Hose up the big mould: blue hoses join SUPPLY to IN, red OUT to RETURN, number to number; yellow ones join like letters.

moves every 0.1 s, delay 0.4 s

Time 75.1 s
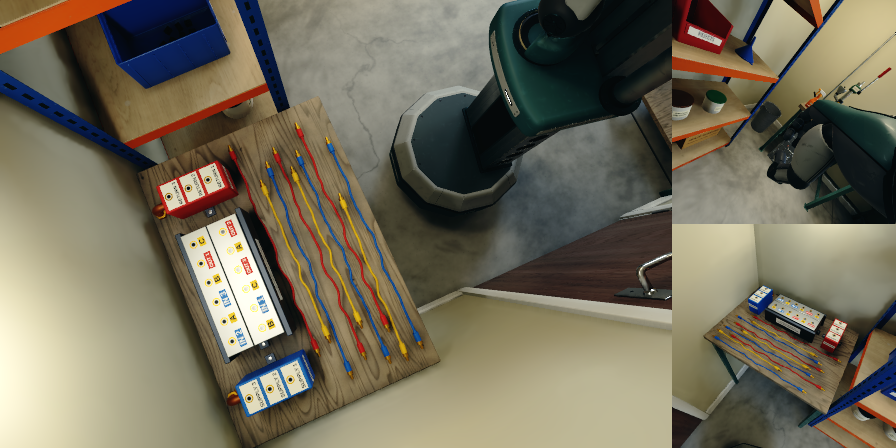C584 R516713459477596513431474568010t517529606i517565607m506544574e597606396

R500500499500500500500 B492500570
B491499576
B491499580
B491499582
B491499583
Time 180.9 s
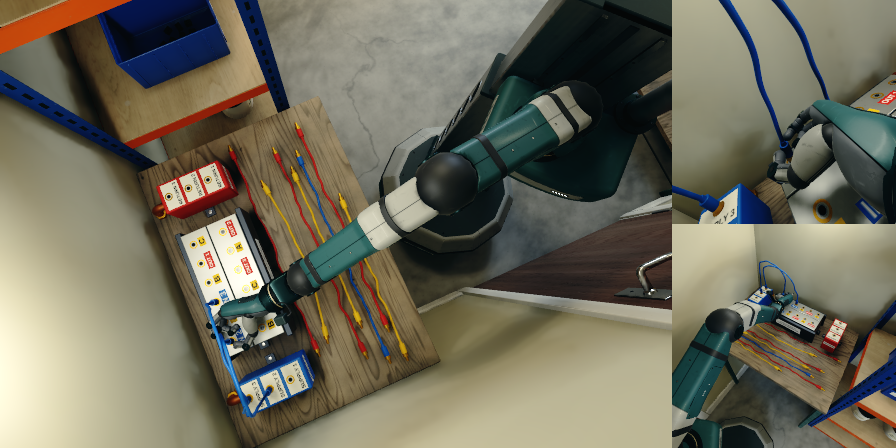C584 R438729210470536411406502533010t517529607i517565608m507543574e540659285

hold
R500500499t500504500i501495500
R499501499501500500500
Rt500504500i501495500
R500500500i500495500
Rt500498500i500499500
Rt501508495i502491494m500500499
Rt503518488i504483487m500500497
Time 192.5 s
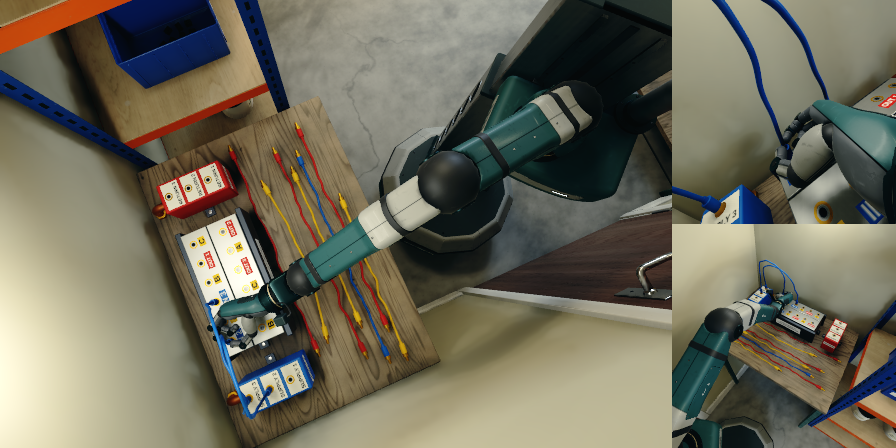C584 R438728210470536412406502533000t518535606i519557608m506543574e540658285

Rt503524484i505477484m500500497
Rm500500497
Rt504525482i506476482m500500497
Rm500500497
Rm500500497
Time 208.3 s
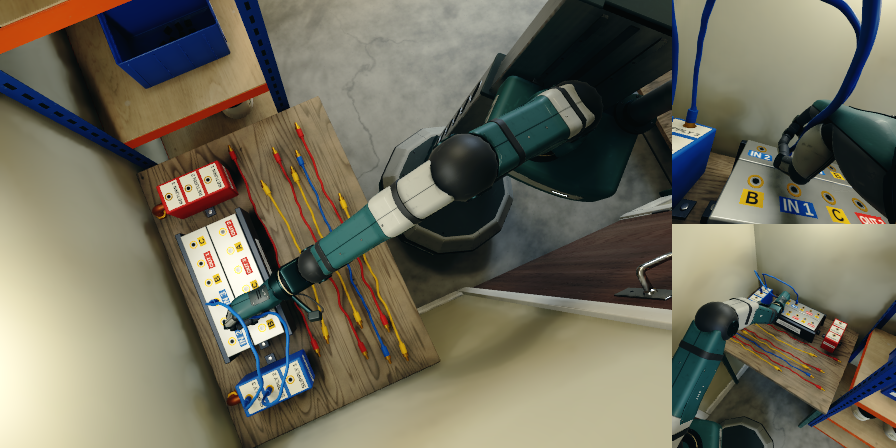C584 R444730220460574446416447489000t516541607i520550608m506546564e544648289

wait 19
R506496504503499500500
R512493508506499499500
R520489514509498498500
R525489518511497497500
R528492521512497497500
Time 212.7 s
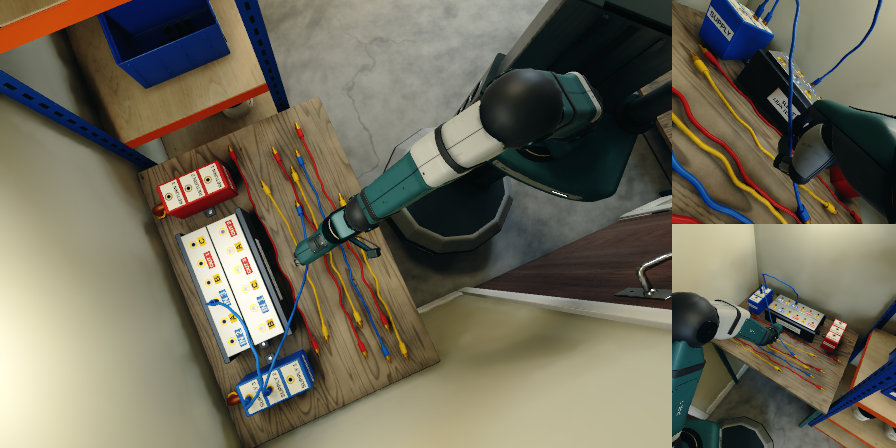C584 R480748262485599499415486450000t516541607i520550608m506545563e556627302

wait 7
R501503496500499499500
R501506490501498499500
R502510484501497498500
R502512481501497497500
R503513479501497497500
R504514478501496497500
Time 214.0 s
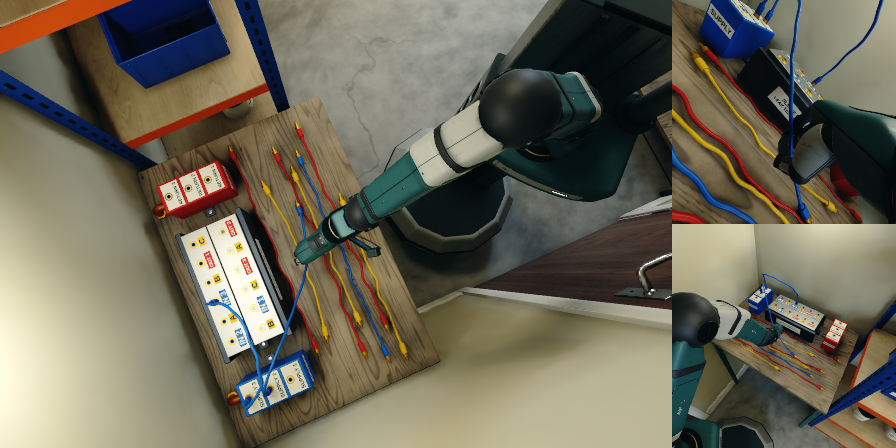C584 R480748262485599499415487449000t516541607i520550608m506545563e555627302

R504513481501496498500
R504511484501497498500
R503508488501498498500
R502505491
R502503495500499500500
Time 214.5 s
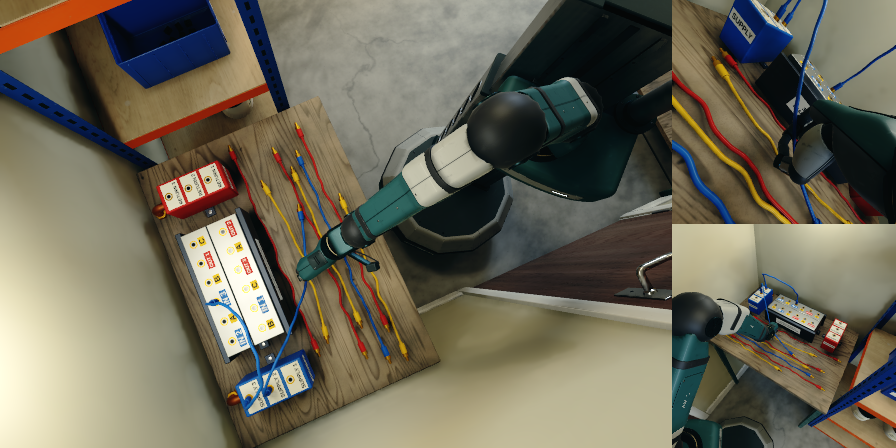C584 R482755252490599501417492444000t516541607i520550608m506545563e553632296

R501501498
hold
hold
hold
hold
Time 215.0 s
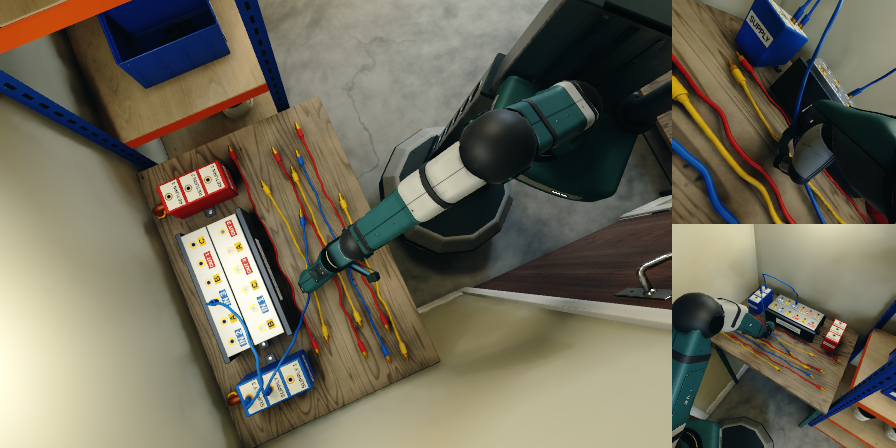C584 R483759246492600502419495441000t516541607i520550608m506545563e551636292

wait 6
Rt502507497i501494496m500500501
Rt500493504i498508503m500499505
Rt498476509i496527508m500499509
Rt497472508i496533508m500501508
Ri497526504m500500506
Rt498486501m500500504
Rt500493500i499504500
hold
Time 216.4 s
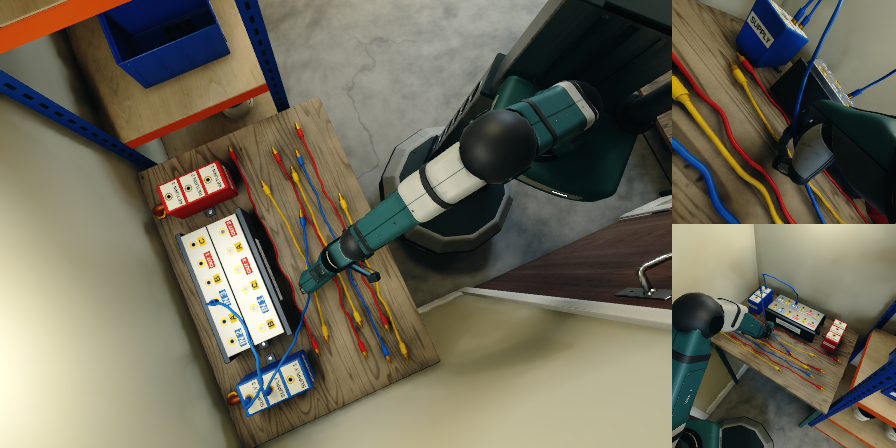C584 R483759246492600502419495441001t516535611i518559612m506544567e551636292

hold
Rt501500500
hold
hold
R500496500499500501500
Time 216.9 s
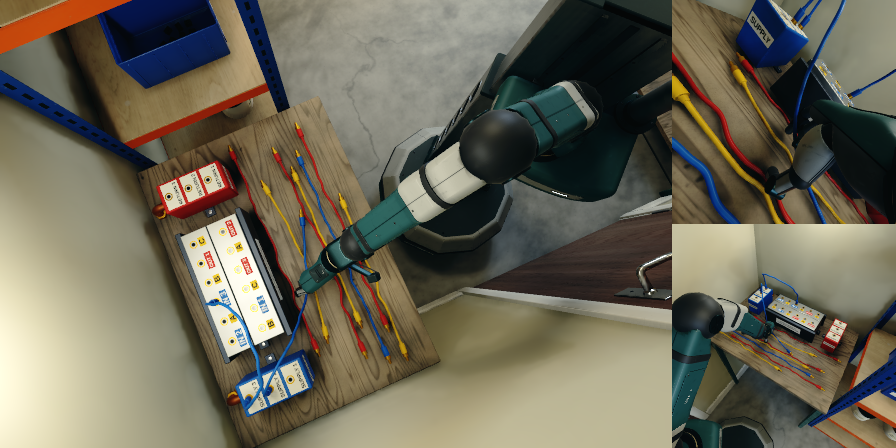C584 R483759246492600502419495441039t514510616i515584616m506544574e551636292

R499490501498501503500
R498482502495502505500
R497475503494502508500
R497471505493502510500
R497470508494501511500
R498470511495501511500
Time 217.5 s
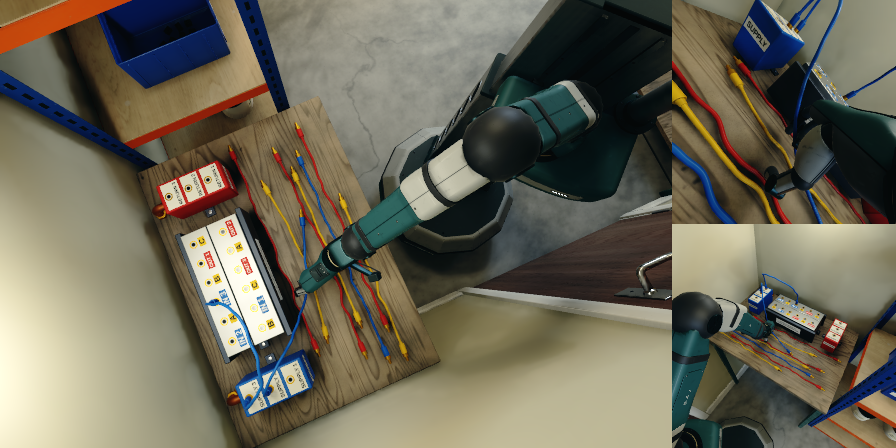C584 R483756247489599499419491442039t515510616i515585616m506544574e552634293

R498471513496501510500
R498474514498501509500
R499478513499500509500
R499483511499500507500
R499487508499500505500
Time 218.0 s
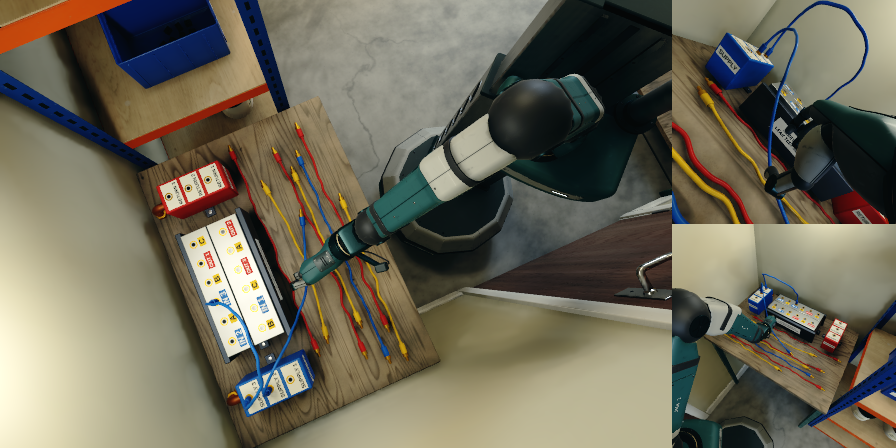C584 R481741250472595489421470446039t515510616i515585616m506544574e558626298

R499492505500500503500
hold
hold
hold
hold
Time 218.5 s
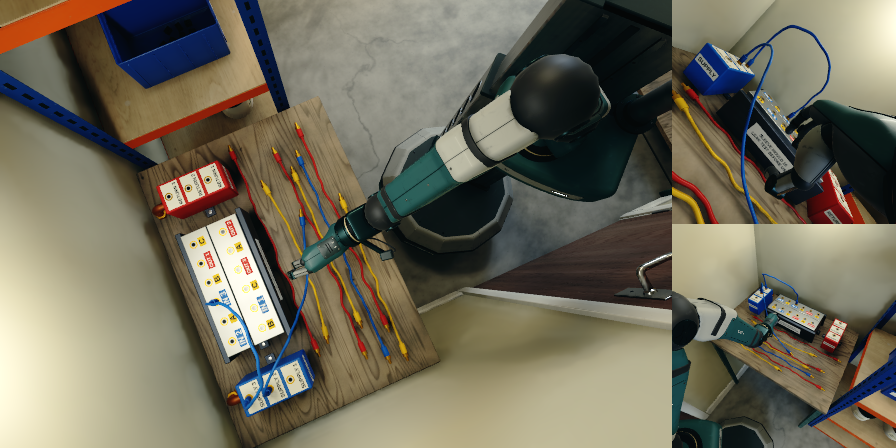C584 R480731255459590487425459447039t515510616i515585616m506544574e563621303

R498501507502501498500t501503495i501494492
R496503515506501496500t502511491i502488491
R493504523510501493500t502511492i502489493
R491505529512501491500t501510495i501490498
R489505533513501490500
R489508535513500489500t501507499i500495500
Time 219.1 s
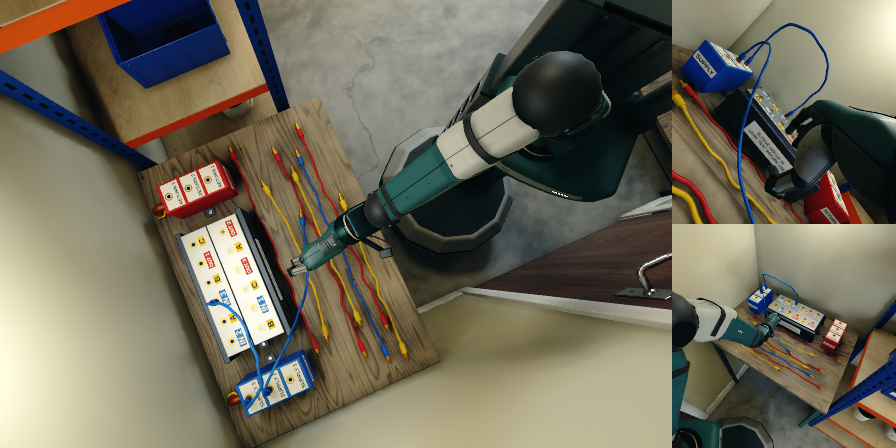C584 R479731258461591490425461447035t515512613i516581612m506544574e563620304

R489514535512500489500t500498500i500499499
R490521533511500489500t500500499i501496498m500500498
R492527525508500491500t500501500i500498500m500499500
R495529516505500494500m500500501
R498525508t501504500m500500501
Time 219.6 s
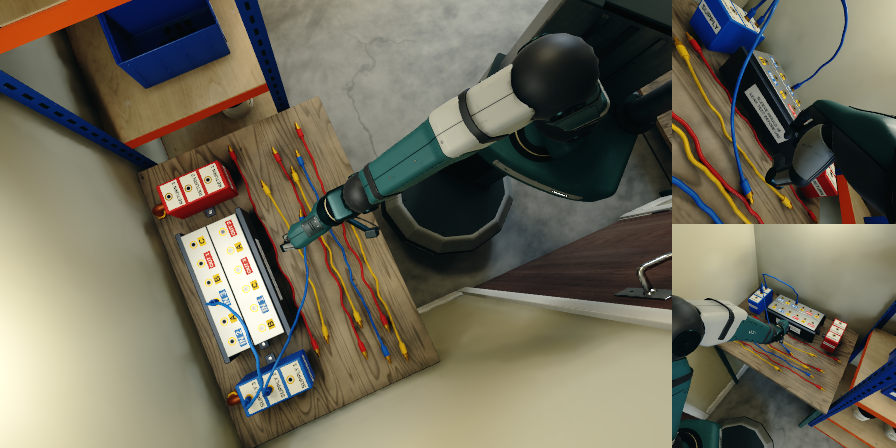C584 R475735274477597511420487442016t517525607i517568608m506544574e562619309

R500519503t500502499i500497499
R500510501t500502500i500499500
Rt500502499i501497499m500500499
Rt500501500i500501500m499500500
Rm499500500
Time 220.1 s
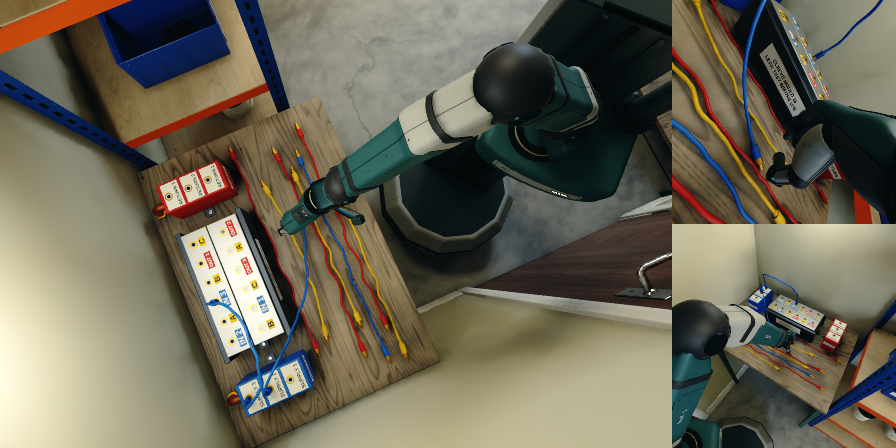C584 R473748283488597521419502441013t517527606i517566608m506543574e553626310

R500501500m500500501
R501507500501499500500
R501514500501499499500
R501520499501499499500
R501522499501499499500
R502520500
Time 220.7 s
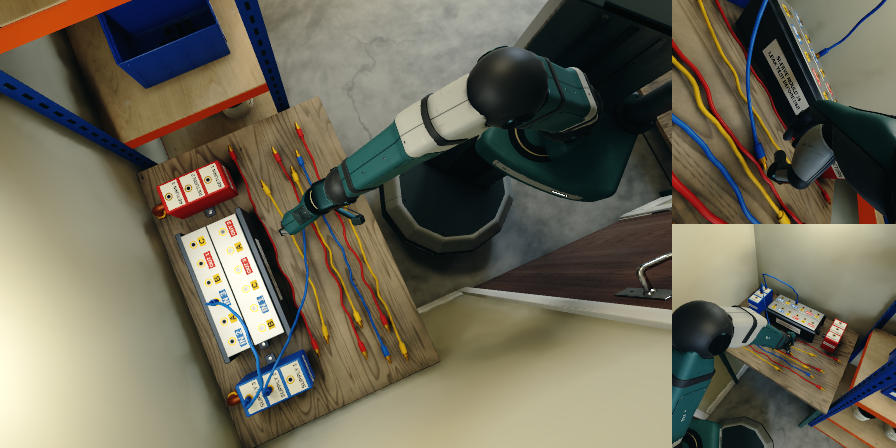C584 R473750283487597521419502441010t517529606i518565608m506543574e552627309

R502516500
R501511500
R500507499
R500504500
R500503500
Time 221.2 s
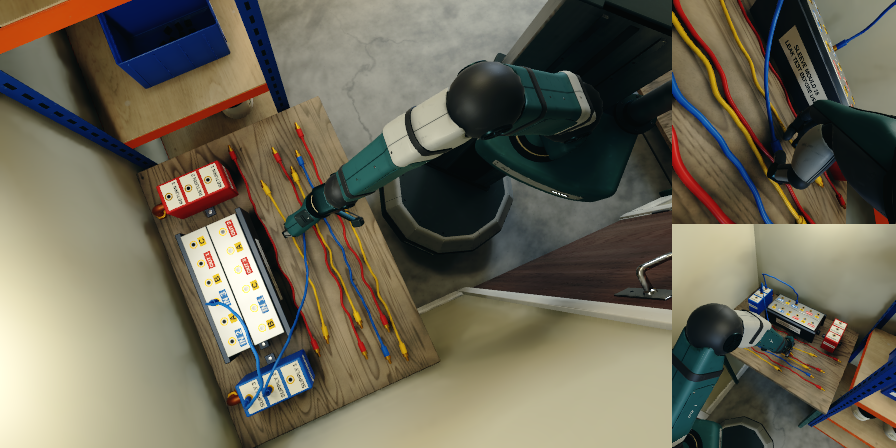C584 R474760283488597522420504440011t517529606i518566608m506543575e547633308

Rt501499501
Rt501499502
hold
Ri500495500
Rt501499501
hold
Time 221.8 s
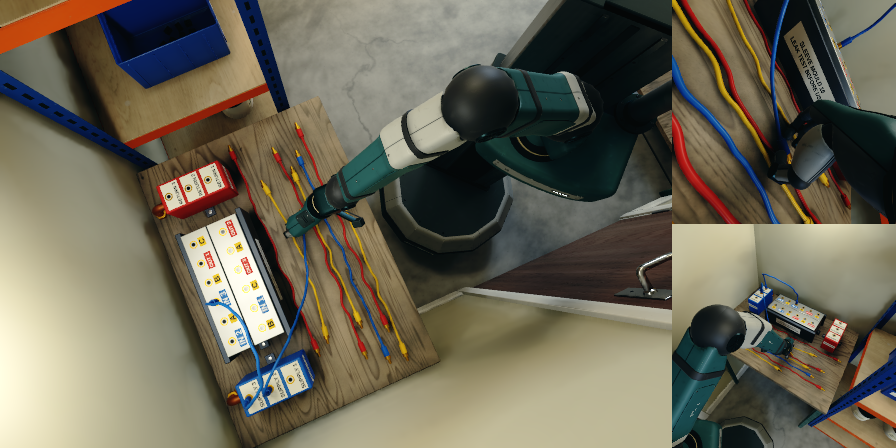C584 R474762283488597522420504440010t517529605i518566608m506543575e545634307

Ri501495500
Ri501495500
Ri501495500
Ri501495500
Ri500499500
Rt502511497i502490494m500500498
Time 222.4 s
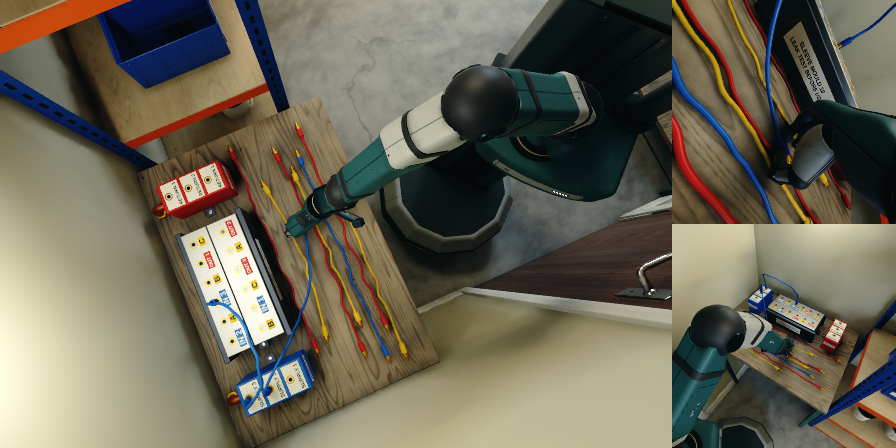C584 R474762283489597522420504440008t517528605i518560608m506543575e545635307

Rt503521491i504482487m500500497
Rt504527486i504478482
Rt504527484i504477481m500500497
Ri505475480m500500497
Rt505527482m500500497
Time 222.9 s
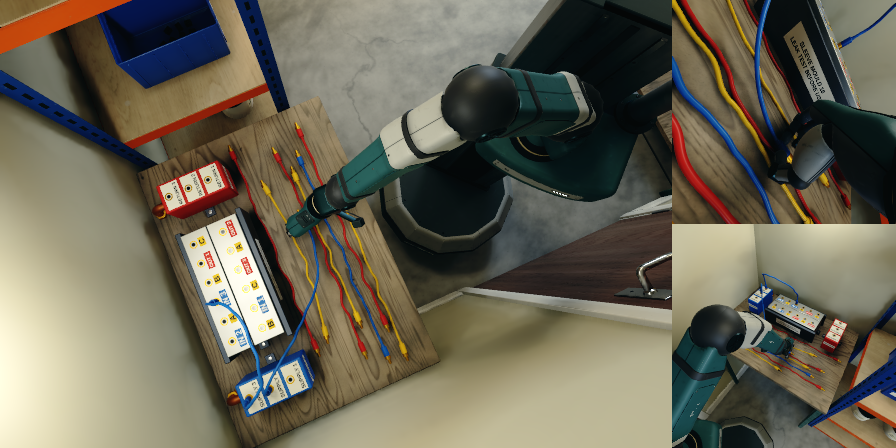C584 R474762283489597522420504440004t517530605i520555607m506543574e545635307

Rt505527481i506474479m500500497
Rt505528480m500500497
R498504500
R498498500i507473477m500500497
R498488500
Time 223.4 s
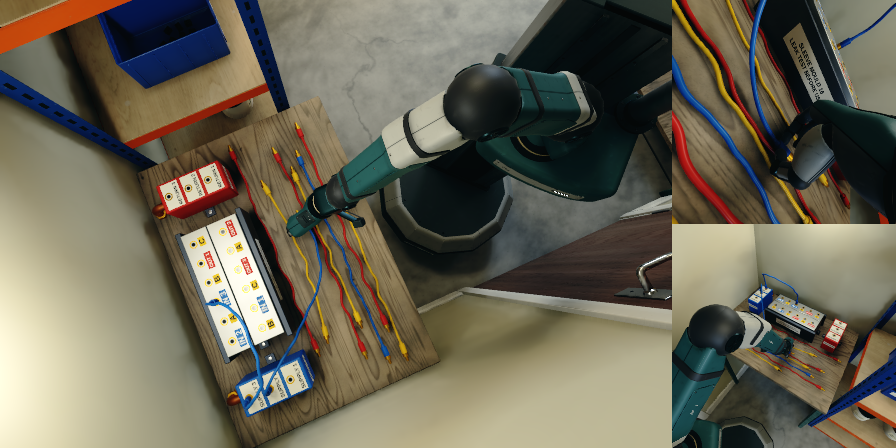C584 R474761283489597522420504440002t517532608i519556609m506544569e546634307

R499472498499501501500t505529478i507473477m500500497
R502460496496504502500
R504458491491508503500
R505463488487511504500m500501499
R505467486485512504500
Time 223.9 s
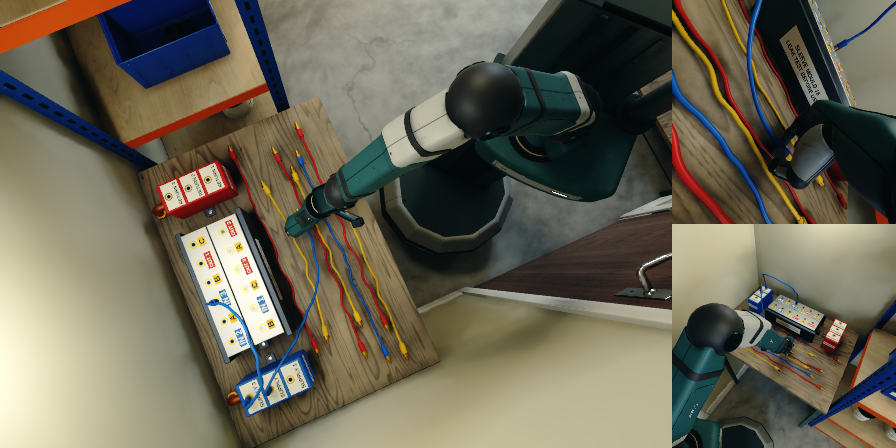C584 R473758283489597522420504440001t519533608i519555609m506544565e547633307

R506469485485512504500
R506471485484511503500
R506471485484511503500
R506471485483510503500
R506471485483510503500
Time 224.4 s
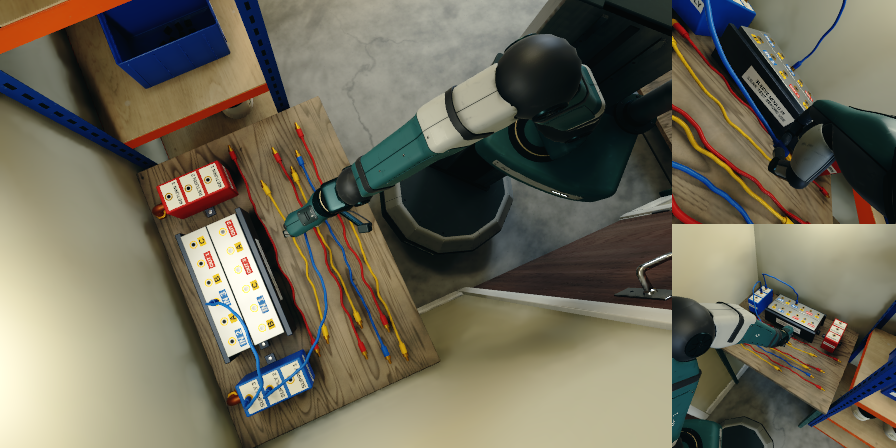C584 R476738277485599504412488455002t520533609i519555609m506544563e559622310

R505472485483509502500
R505474485482509502500
R505479485482508502500
R503484484482507502500
R501490483481507501500
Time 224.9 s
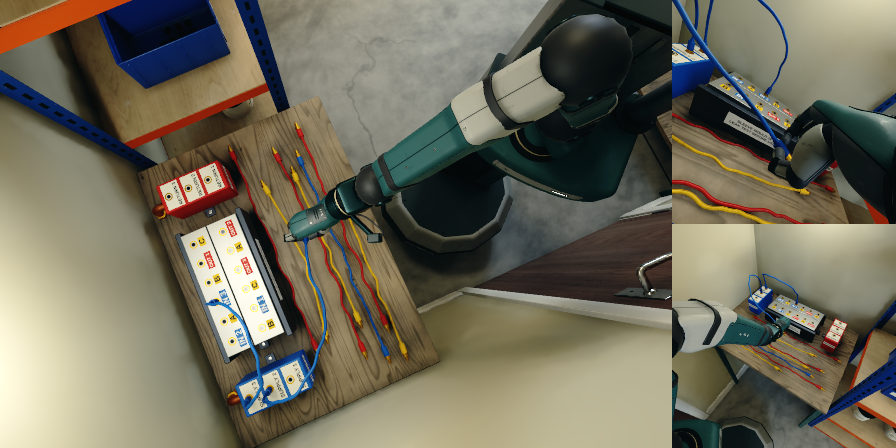C584 R478724269479596481406474476002t520533609i519555609m506545563e569615312

R500494482481506501500
R499500482481506501500
R498505482481505500500
R497507481481505500500
R497508481480504500500
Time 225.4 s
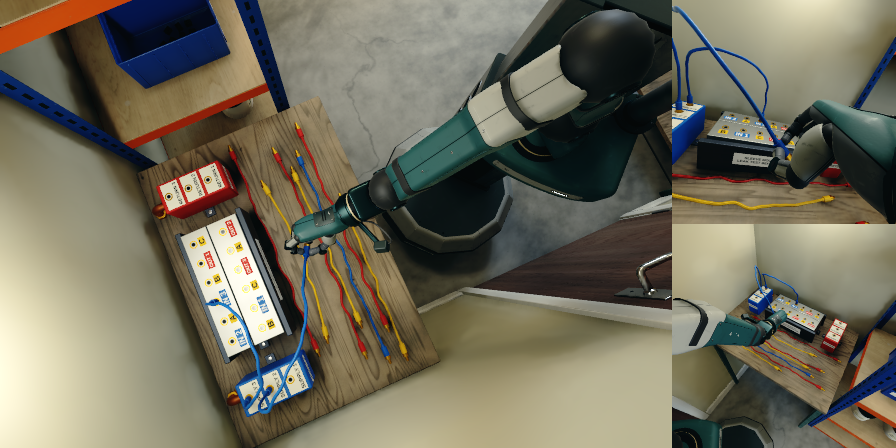C584 R480713259471583452405468501002t520533609i519555609m506545563e573613312

R497508482480503500500
R497508481480503499500
R496508481480502499500
R496509481480502499500
R496509481480501499500
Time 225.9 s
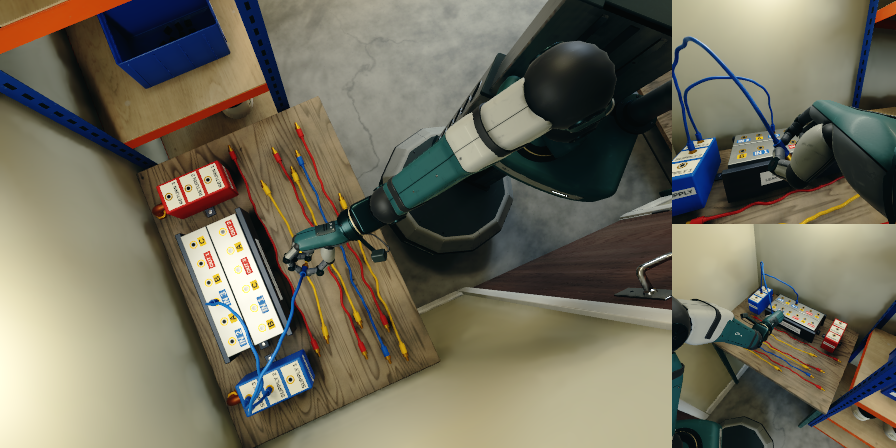C584 R478715249466562429406472521002t520533609i519555609m506545563e566618306

R492509479481500498500
R480508474485500498500
R467507468489499499500
R458506466494499500500
R454505467
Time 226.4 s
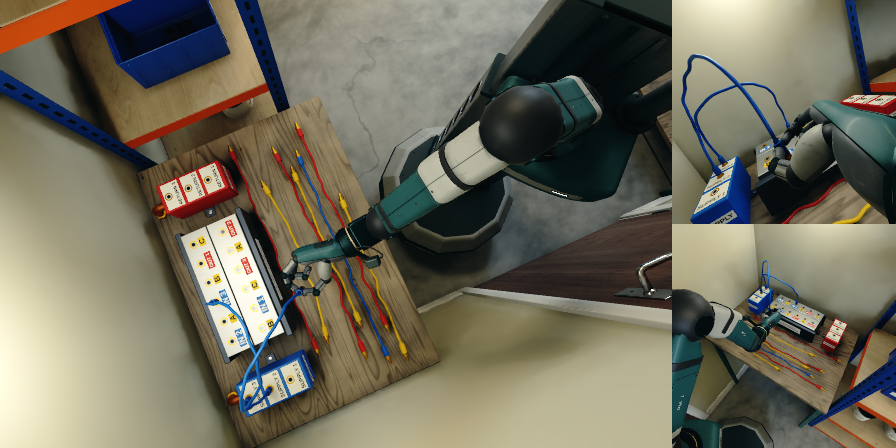C584 R476718238465534413407484532002t520533609i519555609m506545563e556628297

R452503468
R453503470
R459505473
R466507479501500500500
R475509485
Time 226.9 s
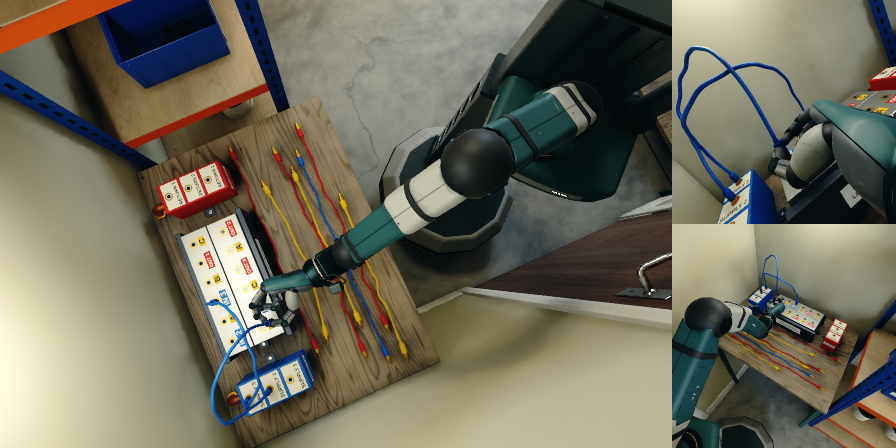C584 R457721221466521408406490532002t520533609i519555609m506545563e547643289

R482509491
R490505496
hold
hold
hold
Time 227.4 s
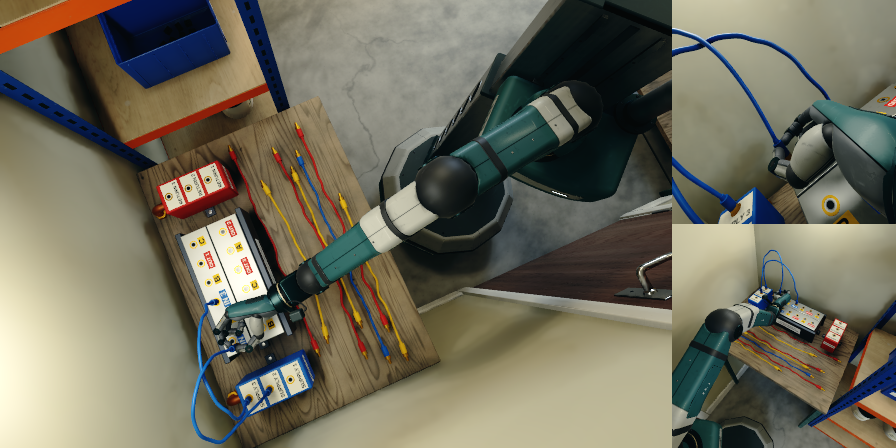C584 R440725208467522408406490532002t520533609i519555609m506545563e540660284

hold
hold
hold
R500503503502500499500
R499506506504501499500
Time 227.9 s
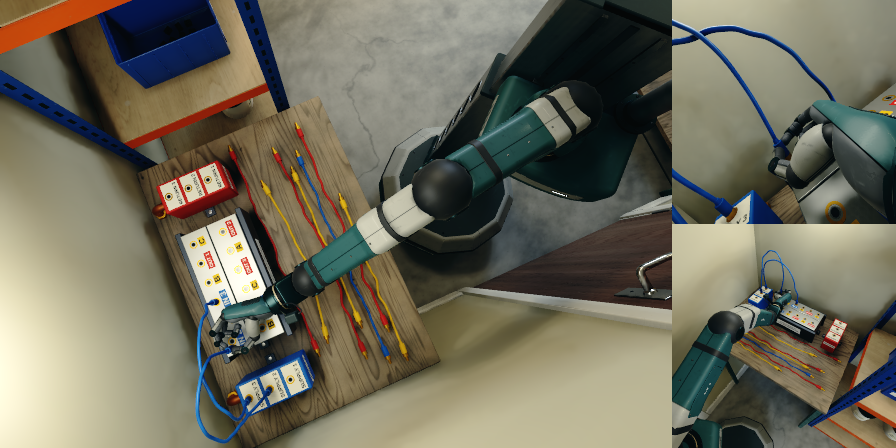C584 R438725208466522408406489532002t520533609i519555609m506545563e539663283

R499507508505501499500
R499506506504500499500
R499505504503500500500
R499505501
R498504499
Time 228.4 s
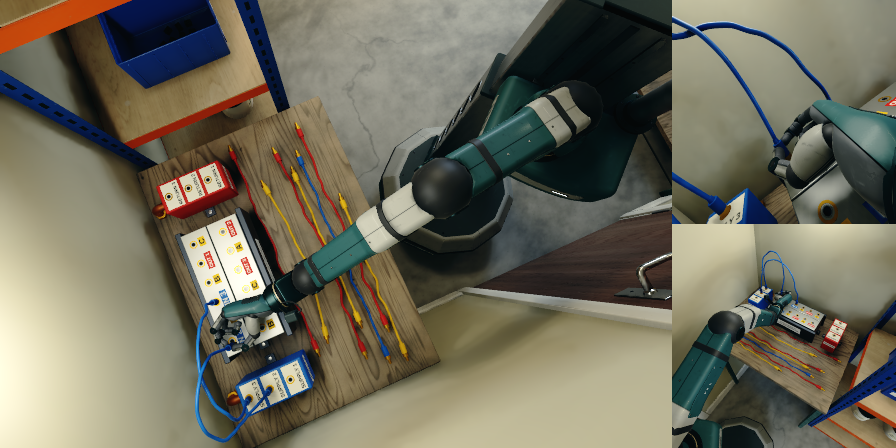C584 R438727209466526409406489532002t520533609i519555609m506545563e539663284

R497502498
R496502497
R495502497
R496502498
R497502499t501527480i507473477
